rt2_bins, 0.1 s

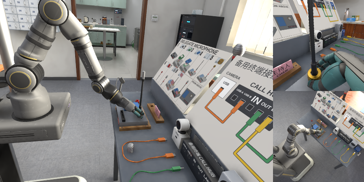R 505 -28 859, 66 26 -71, 37 -93 -1, 26, tips 13 20 105, 21 59 106, 6 59 105. Base. Camera 331 -648 1266, 22 88 -42, 98 -20 8

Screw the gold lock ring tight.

0 129 129 128 128 128 100 220 128 128 128 128 128 128 128 128 128 128 128 128
